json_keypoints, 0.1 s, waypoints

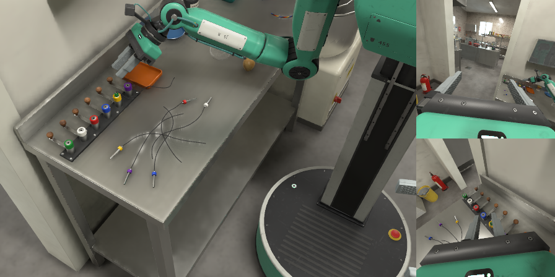R 297 -671 993, 67 -43 -61, -56 -83 -3, 27. L 576 66 1306, 35 -93 -7, -93 -35 -2, 110. Camera 909 -22 1782, -53 -32 -78, -52 85 0
{"right": {"points": [216.6, -620.3, 1066.9, 309.7, -651.9, 994.1, 283.4, -691.0, 992.8]}, "left": {"points": [533.2, 177.9, 1314.2, 515.0, 43.0, 1304.3, 636.5, 89.0, 1306.8]}}

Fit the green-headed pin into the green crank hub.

{"right": {"points": [220.9, -638.5, 1012.2, 305.9, -675.8, 932.6, 276.2, -712.4, 932.0]}, "left": {"points": [532.5, 178.0, 1314.1, 514.3, 43.1, 1304.2, 635.9, 89.2, 1306.8]}}
